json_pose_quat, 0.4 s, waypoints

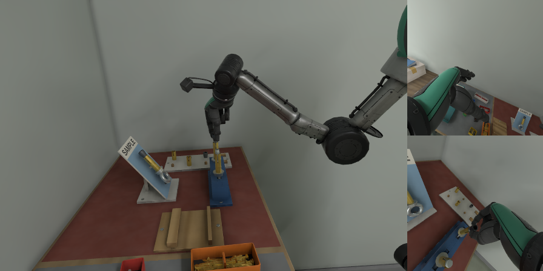R 466 -443 154, 0 -1 -100, 18 -98 1, 4, tips 13 34 125, 18 61 126, 7 45 70, -10 41 62, -21 40 56. L 393 118 569, 49 -63 -60, -82 -56 -8, 96, tips 15 12 123, 21 -106 124, 4 -106 125, -13 -107 122, -28 -104 102. Base. Camera 531 255 398, -4 -94 -33, -100 7 -7
{"right": {"position": [0.466, -0.443, 0.154], "rotation": [0.005, 0.996, 0.091, 0.000], "gripper": 0.004, "thumb": [0.013, 0.034, 0.125], "index": [0.018, 0.061, 0.126], "middle": [0.007, 0.045, 0.070], "ring": [-0.010, 0.041, 0.062], "little": [-0.021, 0.040, 0.056]}, "left": {"position": [0.393, 0.118, 0.569], "rotation": [0.175, 0.782, -0.434, 0.411], "gripper": 0.096, "thumb": [0.015, 0.012, 0.123], "index": [0.021, -0.106, 0.124], "middle": [0.004, -0.106, 0.125], "ring": [-0.013, -0.107, 0.122], "little": [-0.028, -0.104, 0.102]}, "base": [0.000, 0.000, 0.000]}

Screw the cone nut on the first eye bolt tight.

{"right": {"gripper": 0.010, "thumb": [0.017, 0.030, 0.124], "index": [0.015, 0.066, 0.125]}}
